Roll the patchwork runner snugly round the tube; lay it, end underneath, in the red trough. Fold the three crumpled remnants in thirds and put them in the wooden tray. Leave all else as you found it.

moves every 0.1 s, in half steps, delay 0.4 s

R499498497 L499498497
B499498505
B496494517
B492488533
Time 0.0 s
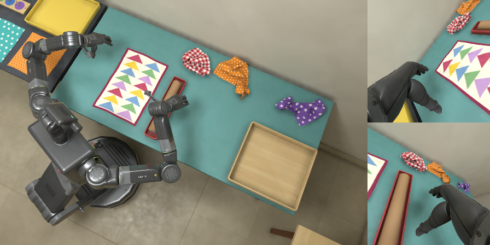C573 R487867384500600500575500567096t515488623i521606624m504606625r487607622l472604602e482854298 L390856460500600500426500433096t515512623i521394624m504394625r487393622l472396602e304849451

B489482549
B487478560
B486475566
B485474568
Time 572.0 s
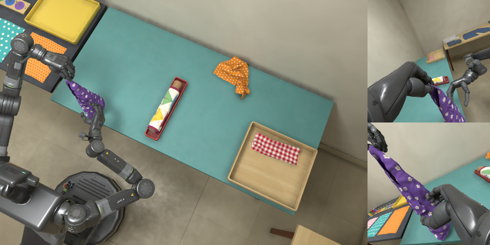C573 R378854375433534566567489574046t515516624i521577625m504577625r487578622l472580609e448873279 L373801393528590468407534515000t514460625i521449626m504452626r488453622l473451610e302815368

R482498504
R482498504
R484498505
R485498503
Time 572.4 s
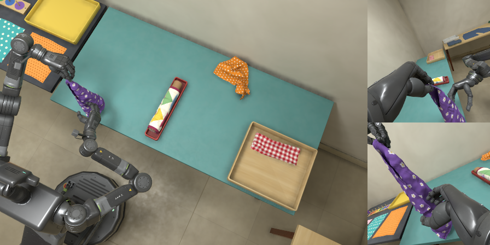C573 R373853376437537568570489570046t515516624i521577625m504577625r487578622l472580609e445872286 L373801393528590468407534515000t514460625i521449626m504452626r488453622l473451610e302815368

R487498502
R491498500
hold
hold
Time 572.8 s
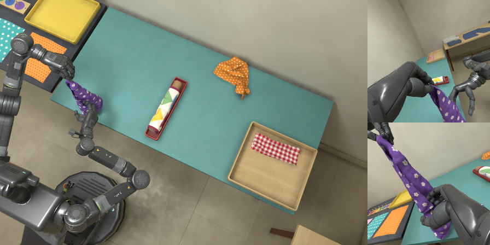C573 R370854377437538568570490570046t515516624i521577625m504577625r487578622l472580609e442873289 L373801393528590468407534515000t514460625i521449626m504452626r488453622l473451610e302815368

hold
hold
hold
hold
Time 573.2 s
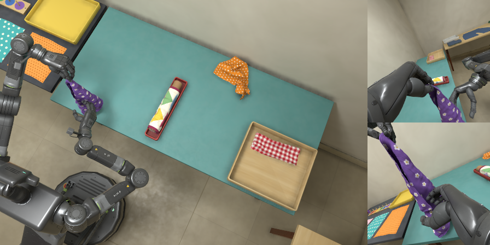C573 R368854378437538568570489570046t515516624i521577625m504577625r487578622l472580609e441873290 L373801393528590468407534515000t514460625i521449626m504452626r488453622l473451610e302815368

hold
R499498497t500502500i500499500r500496500l500496500
R497498496t501507500i500497500m500499500r500495500l500494500
R496498495500496500500t500505500i500496500m500495500l500496500
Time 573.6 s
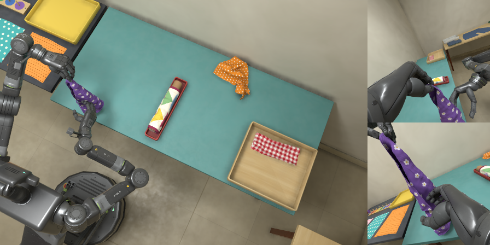C573 R368854378437537568570489570046t515516624i521577625m504577625r487578622l472580609e441873290 L373801393528590468407534515000t514460625i521449626m504452626r488453622l473451610e302815368

R494498494502494501500t500504500i500495500r500495500l500495500
R496498498502494501500t500503500i500496500m500495500
R496498503500492500500t500503500i500496500m500495500r500496500l500496500
R497498505t500503500i500496500m500495500
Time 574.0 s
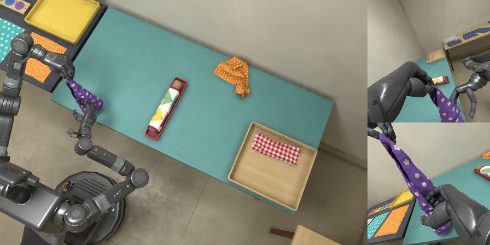C573 R368854377437538568570489570043t515518624i521576625m504577625r488574622l472576609e441874290 L373801393528590468407534515000t514460625i521449626m504452626r488453622l473451610e302815368

R498498504500496500500t500500501i500499500m500499500r500498500l500498500
Rt500504500i500498500m500499500r500496500l500496500e505492498
Rt500501500r500500499l501500500
Rt500503499r500497500l500497500
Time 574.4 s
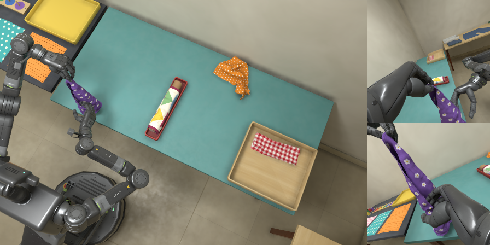C573 R367854377434537566567489573033t515523624i521570625m504570625r488569622l472571609e442874289 L373801393528590468407534515000t514460625i521449626m504452626r488453622l473451610e302815368

Rt500507499i500497500m500498500r500497500l500496500
Rt499500500i500500501m500499500r500502500l500502500
Ri500501500
Rt500497501i500501500m500501500
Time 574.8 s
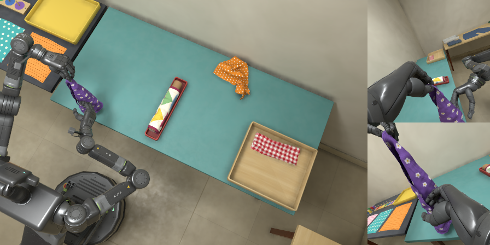C573 R367854378433537564566489575027t515526624i521568625m504568625r488566622l472568609e442872289 L373801393528590468407534515000t514460625i521449626m504452626r488453622l473451610e302815368

Rl500501500
hold
hold
hold
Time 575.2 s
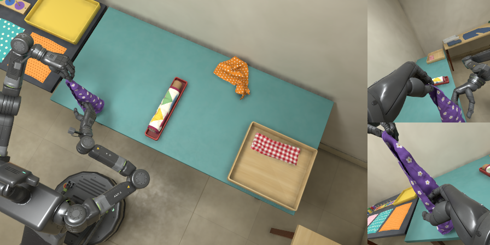C573 R367854378433537564566490575024t515528624i521567626m504567625r488567621l473569609e442872289 L373801393528590468407534515000t514460625i521449626m504452626r488453622l473451610e302815368

hold
hold
hold
hold
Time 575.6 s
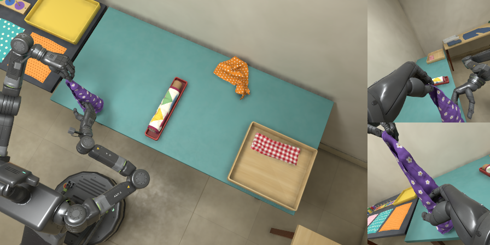C573 R367854378433537564566490575026t515527625i521567626m504568625r487568621l473570609e442872289 L373801393528590468407534515000t514460625i521449626m504452626r488453622l473451610e302815368

hold
hold
hold
R502498501500496500500t500502500i500497500m500498500r500498500l500498500
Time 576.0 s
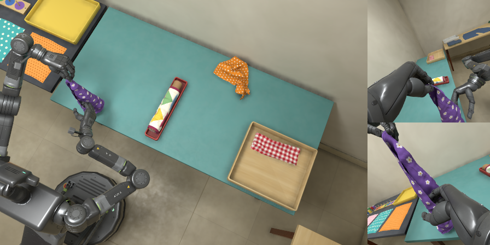C573 R367854378433537564566490575026t515527625i521567626m504568625r487568621l473570609e442872289 L373801393528590468407534515000t514460625i521449626m504452626r488453622l473451610e302815368

R504496502500494500500t500504499i500498500m500499500r500494500l500494500
R507496504500492500500t500509498i500496499m500498500r500494500l500494500
R505498503500492500500t500505500i500495500m500496500r500497500
R505498503500492500500m500495500r500497500l500497500
R505498503500494500500t500501501i500496500m500495500r500495500l500496500
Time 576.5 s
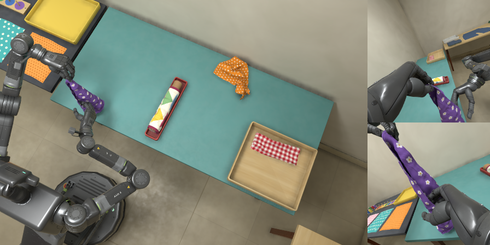C573 R367854378432537563565490576024t515528625i521566626m504567625r488567621l473569609e443872289 L373801393528590468407534515000t514460625i521449626m504452626r488453622l473451610e302815368

R505498503500494500500t500503500i500496500m500495500l500496500
R505498503500494500500t500505500i500495500m500495500r500495500l500495500
R505498503501494498500t500505500i500495500m500495500r500495500l500494500
R505496503501496498500t500504500i500494500m500495500r500495500l500494500
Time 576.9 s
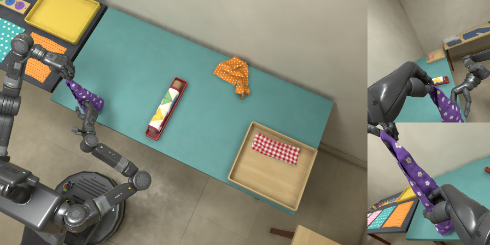C573 R368854379429537560561490579013t515533624i521561626m504562625r487561621l472563609e444871287 L373801393528590468407534515000t514460625i521449626m504452626r488453622l473451610e302815368

Rt500505500i500494500m500495500r500495500l500494500
R500496500500498500500t500505500i500494499m500495500r500495500l500494500
R498498499t500506500i500494498m500495500r500495500
Rt500507499m500494499r500496500
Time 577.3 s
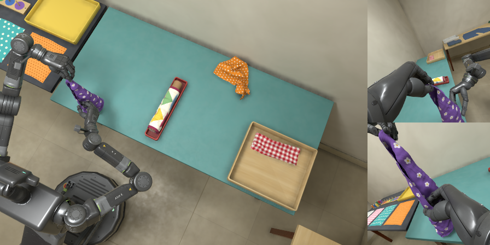C573 R370854380427537557557489581002t515538625i521555626m504556625r487555622l472556610e446870286 L373801393528590468407534515000t514460625i521449626m504452626r488453622l473451610e302815368

Rt500506498i499496499m500499499
Rt501511496i499493498m500498498
Rt501515495i499491497m500497498
Rt502515494i499490496m500496498
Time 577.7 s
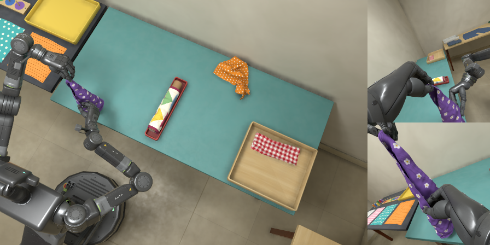C573 R370853380426537556556489582000t515540626i522552626m504551626r487548622l472549610e446869286 L373801393528590468407534515000t514460625i521449626m504452626r488453622l473451610e302815368

hold
hold
hold
hold
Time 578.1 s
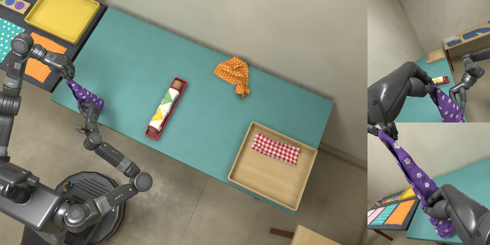C573 R370854380426537556556489582000t515540625i522551626m504551625r487547622l472549610e446869286 L373801393528590468407534515000t514460625i521449626m504452626r488453622l473451610e302815368

hold
hold
hold
hold
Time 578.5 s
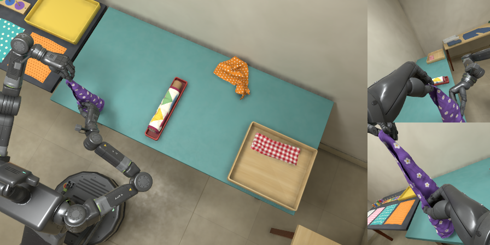C573 R370854380426537556556489582000t515541625i522551626m504550625r487547622l472549610e446869286 L373801393528590468407534515000t514460625i521449626m504452626r488453622l473451610e302815368

hold
R504496493499500497500 L496500495500496500500
R510492490498500492500 L492502494502490501500
R517490482496498486500 L486504492503482499500e457534520
R522488480493498483500 L482506491503478499500
R524486477494498481500 L480508487504476500500
R526486477494498481500t501514495 L483508486504474500500
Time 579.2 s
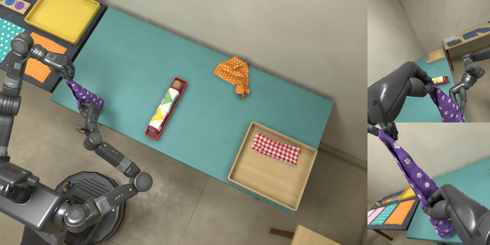C573 R370853380426538556556489582000t515541625i522551626m504550625r487547622l472549610e447869286 L373801393529590468407534514000t514460625i521449626m504452626r488453622l473451610e301815368

R525488475494496481500 L483508486503474499500
R527486476493496480500 L483508489503474499500
R526484477493496480500 L482508488503476499500
R524482477493498480500e519456481 L482508488504476500500
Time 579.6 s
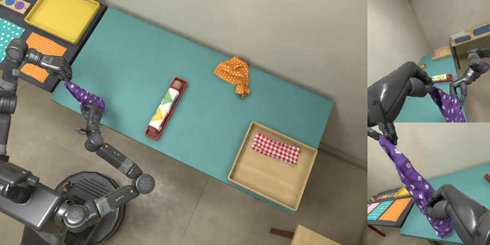C573 R374852377430547554554486583000t515541625i522551626m504550625r487547622l472549610e451862283 L370802391532591474406534502000t514460625i521449626m504452626r488453622l473451610e292822372

R522480476495498479500 L483508486504474500500
R522478476493498478500 L483508486504474502500
R521474477494498477500 L482510483504476502500
R520470479494498477500 L482508483506476501500
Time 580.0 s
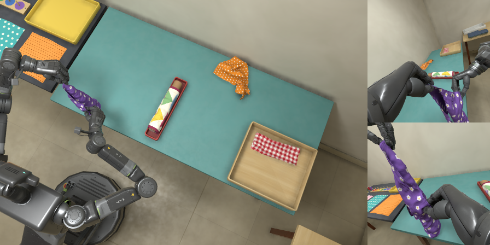C573 R380850372436559550550483585000t515541625i522551626m504550625r487547622l472549610e454855279 L367804390537591483407534486000t514460625i521449626m504452626r488453622l473451610e283828374

R519466478494498477500 L482510483506474501500
R518464480494500477500 L482508483505474503500
R518464480497500476500 L483508482505476503500e471494496
R519464478495498475500 L481508481506476501500e469492495
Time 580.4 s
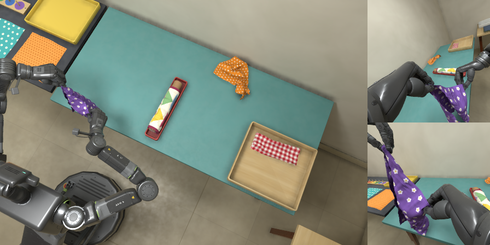C573 R385847367445569546546479586000t515541625i522551626m504550625r487547622l472549610e457847276 L364806388538592492411534471000t515460625i521449626m504452626r488453622l473451610e276830374

R517464477494498477500 L483510482506476501500
R516464479494500477500 L483510482505474503500
R513464480497500476500 L485508481505476503500
R512464482495500475500 L485508481505476503500
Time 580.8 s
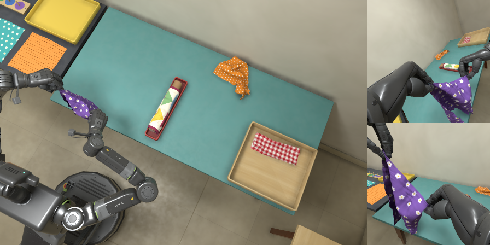C573 R389840364457579544542475587000t515541625i522551626m504550625r487547622l472549610e458839275 L360809385537593502417535457000t515460625i521449626m504452626r488453622l473451610e269830373

R509462482495502475500 L485510481505476503500
R507462483495504475500 L487510482504476505500
R506462485497504476500e488454505 L488510480504476505500
R506462485497504476500 L491510479504478505500
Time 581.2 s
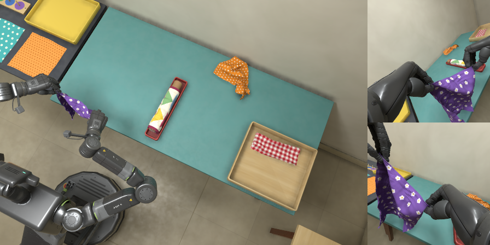C573 R393834360470586541537471588000t515541625i522551626m504550625r487547622l472549610e457832275 L357811382535593512425536444000t515460625i521449626m504453626r488453622l473451610e265829372

R504462484497504476500 L491510479507478504500
R504464484496504473500 L490510481506478506500
R505466487497502476500 L491508484504478505500
R504468488498502478500 L492508485503480504500
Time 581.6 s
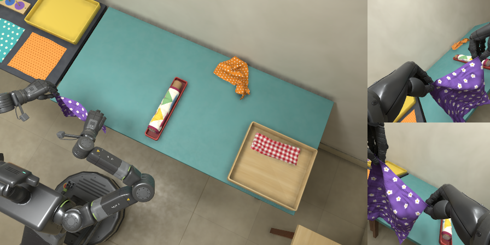C573 R396827356486591539533467589000t515541625i522551626m504550625r487547622l472549610e455823276 L354813379530593521434536434000t515460625i521449626m504453626r488453622l473451610e264826372

R503476490499502486500 L493506487504486502500e504484497
R499482493499502488500 L494504490504490502500e496482495
R500490496
R499492497499500497500
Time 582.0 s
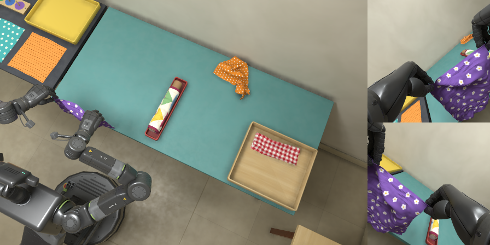C573 R397820354503593537529464589000t515541625i522551626m504550625r487547622l472549610e452815278 L352816376524593528444537426000t515460625i521449626m504453626r488453622l473451610e266822371

hold
hold
hold
hold
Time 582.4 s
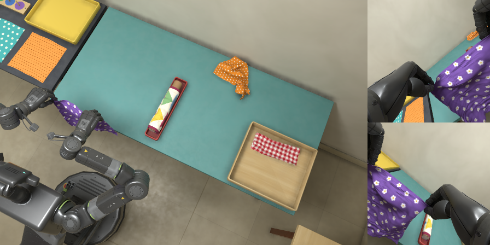C573 R398817353511593536527462588000t515541625i522551626m504550625r487547622l472549610e451812278 L351817375521593532449538422000t515460625i521449626m504453626r488453622l473451610e266819370

L502498496
hold
L502498496
hold
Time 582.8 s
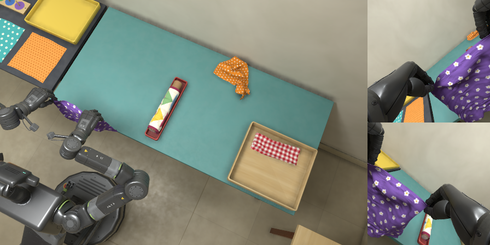C573 R398817353511593536527463589000t515541625i522551626m504550625r487547622l472549610e451812278 L351817375520593532449538422000t515460625i521449626m504453626r488453622l473451610e266819370

hold
hold
hold
hold
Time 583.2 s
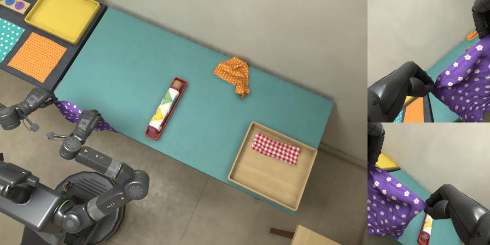C573 R398817353511593536527463589000t515541625i522551626m504550625r487547622l472549610e451812278 L352817374520593532449538422000t515460625i521449626m504453626r488453622l473451610e267819371

hold
hold
hold
R499512497 L499512497
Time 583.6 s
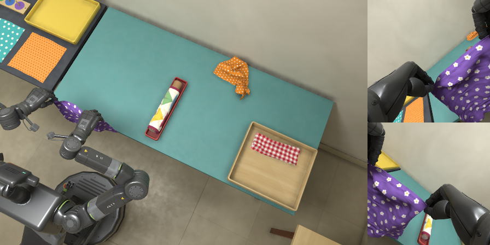C573 R398817353511593536527463589000t515541625i522551626m504550625r487547622l472549610e451812278 L352817374520593532449538422000t515460625i521449626m504453626r488453622l473451610e267819371

R499528497 L496528498497500501500
R501548498497500501500 L496548500
R503560499e513526493 L496560500496500503500
R503568499496500500500 L497566501496498503500
R503566499497500501500 L499566502
R504564505496500503500 L502564505497500501500
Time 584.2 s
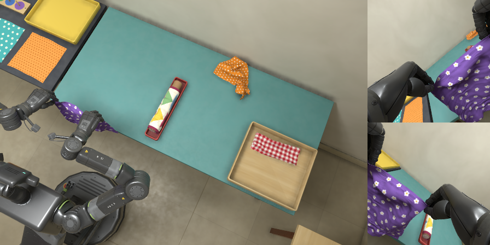C573 R398821353511593536527463589000t515541625i522551626m504550625r487547622l472549610e451813278 L351821374520593531449537422000t515460625i521449626m504453626r488453622l473451610e266821371

R504562509496500503500 L503562511496500503500
R508560515496500500500 L505558516496500503500e489528499
R510556519496500500500 L509556521496500503500
R514546525 L512546524496500503500
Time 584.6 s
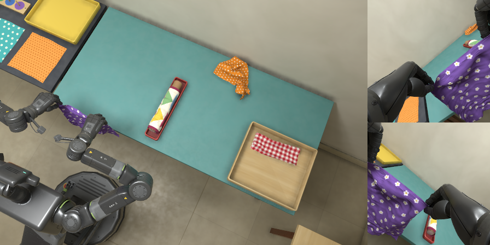C573 R399834353510594533528465590000t515541625i522551626m504550625r487547622l472549610e454819278 L351834375519594529449535421000t515460625i521449626m504453626r488453622l473451610e264828372

R517540532496500503500 L514540533496500503500
R519530540496500503500 L519530540496500503500
R521522545496500500500 L521524545
R522518548496500500500 L524518549497500501500
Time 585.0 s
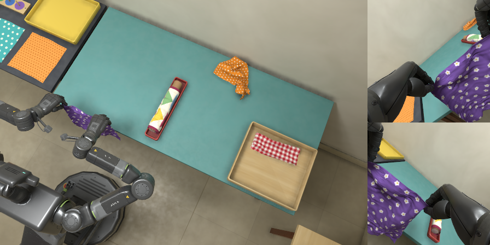C573 R401846356509595530528468591000t515541625i522551626m504550625r487547622l472549610e455826278 L353846379517595526449531420000t515460625i521449626m504453626r488453622l473451610e262834372

R523514551497500501500e494506515 L523514551497500501500
R524512552497500501500 L524514552497500501500
R525512550497500501500 L525514550497500501500
R524516549 L524514549497500501500e517502502
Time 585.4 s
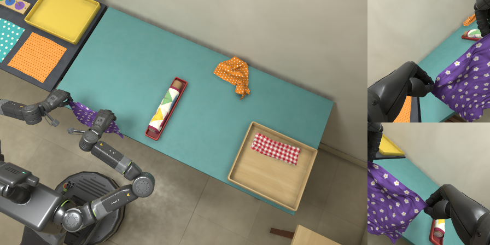C573 R405852365509596527528471592000t515541625i522551626m504550625r487547622l472549610e455830280 L356852387516596524448529419000t515460625i521449626m504453626r488453622l473451610e263839372

R522520548499500502500 L522518548499500502500
R523520546497500501500 L520520547499500502500
R521524545 L522526544499500502500
R522526544497500501500 L522526544497500501500
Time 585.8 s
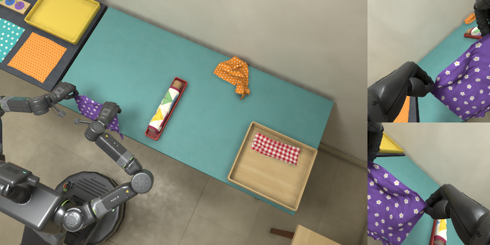C573 R410855375508597525528474592000t515542625i522551626m504550625r487547622l472549610e453832284 L361856397515597521448526419000t515460625i521449626m504453626r488453622l473451610e266841373

R520528543 L520528543497500501500
R519528540 L518526542497500501500
R518526542497500501500 L519526540
R518526542e482506525 L519528540499500502500
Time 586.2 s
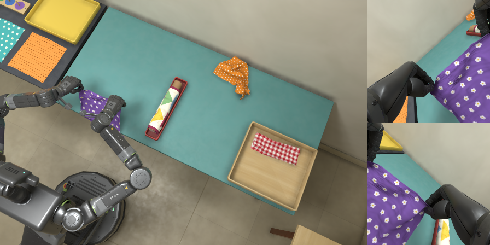C573 R414860385507597523528476593000t515542625i522551626m504550625r487547622l472549610e451834288 L366860407513597520447524418000t515460625i521449626m504453626r488453622l473451610e270843374

R519528540 L519528540499500502500
R518526535500500500500 L517526536
R516526534 L516526534500500500500
R514526533 L515528531
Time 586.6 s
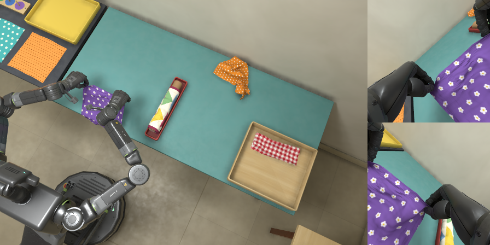C573 R418866393506598521528478593000t515542625i522551626m504550625r487547622l472549610e449837292 L370866416512598518447522418000t515460625i521449626m504453626r488453622l473451610e274845374

R513528530 L514528528
R513526527 L513526527
R514524525 L513524527
R514526525 L513526527
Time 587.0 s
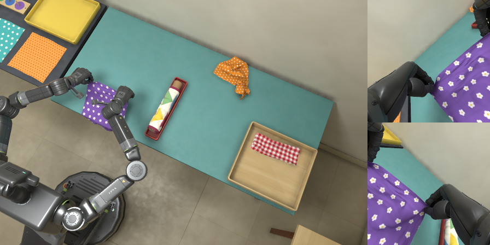C573 R422872401506598520528479594000t515542625i522551626m504550625r487547622l472549610e445839296 L373872423511598517447520418000t515460625i521449626m504453626r488453622l473451610e279847374

R514526525 L514526525e523504499
R511524526 L512526524
R512524524 L512522524
R510522524 L511522522
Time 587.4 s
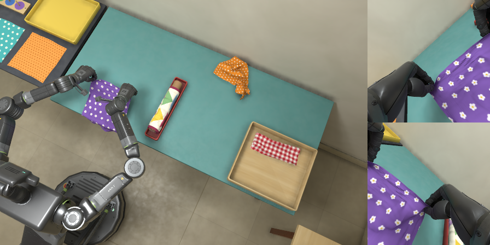C573 R424878407506598520528479594000t515542625i522551626m504550625r487547622l472549610e442842299 L376878429511598517447520418000t515460625i521449626m504453626r488453622l473451610e283850374

R511520522 L509520521
R508518518500500500500 L508518518
R509518516 L508516518
R507516517 L508516518
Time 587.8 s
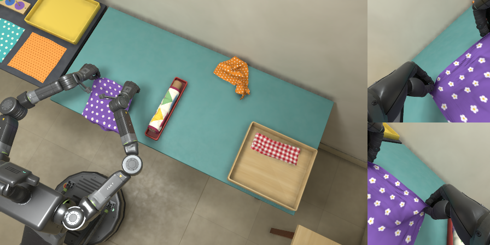C573 R427884413506598520528479594000t515542625i522551626m504550625r487547622l472549610e439845303 L379884435511598517447520418000t515460625i521449626m504453626r488453622l473451610e288851374

R508516518 L508516518
R508514515 L508514515
R507510513 L507512513
R504506509 L504508509
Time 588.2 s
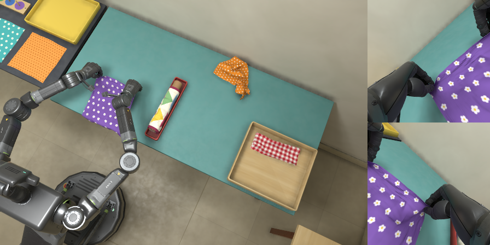C573 R429888417506598520528479594000t515542625i522551626m504550625r487547622l472549610e436847306 L381888439511598517447521418000t515460625i521449626m504453626r488453622l473451610e292852373

R502504505 L503506506
R502502501
hold
hold
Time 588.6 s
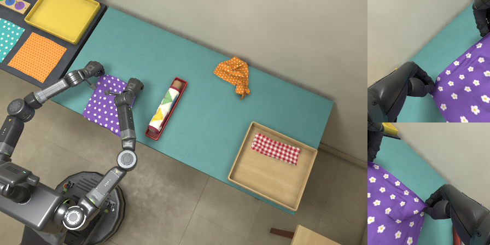C573 R431891420506598520528479594000t515542625i522551626m504550625r487547622l472549610e432849309 L382891442511598517447521418000t515460625i521449626m504453626r488453622l473451610e296853372

hold
hold
hold
R501498498 L500498500
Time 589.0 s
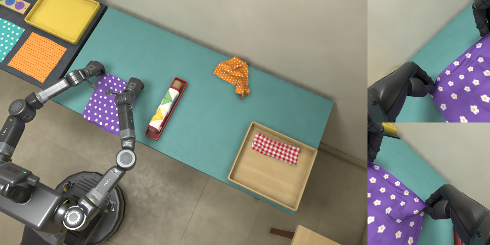C573 R431892421506598520528479594000t515542625i522551626m504550625r487547622l472549610e431849309 L383892443512598517447521418000t515460625i521449626m504453626r488453622l473451610e297854372

R504500497 L502498501
R504500497 L506498501
R506500497 L509498500
R506500497 L511500501
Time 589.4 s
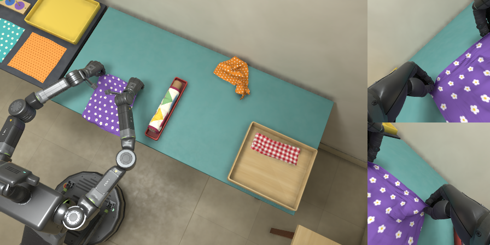C573 R431892421506598520528479594000t515542625i522551626m504550625r487547622l472549610e431849309 L383892443512598517447521418000t515460625i521449626m504453626r488453622l473451610e297854372

R508502498 L511500501
R506502497 L510500503
R506500497 L508500502
R506500497 L508500502
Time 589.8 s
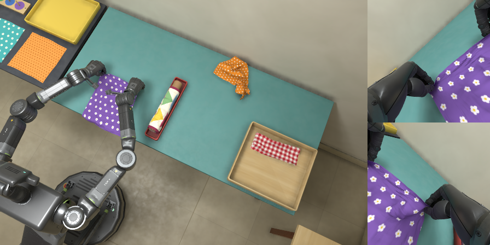C573 R432892421506598520528479594000t515542625i522551626m504550625r487547622l472549610e431849309 L384892444511598517447521418000t515460625i521449626m504453626r488453622l473451610e299853371

R505500498 L506500501
R504500497 L504500502
L503498499
hold
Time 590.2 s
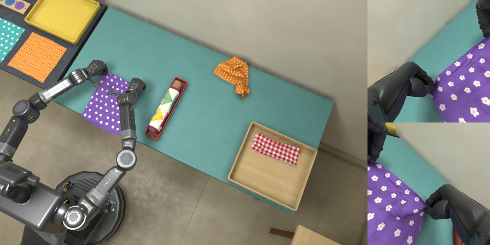C573 R434893421506598520528479594000t515542625i522551626m504550625r487547622l472549610e431850309 L386893445512598517447521418000t515460625i521449626m504453626r488453622l473451610e302853371

R499496497
hold
hold
hold
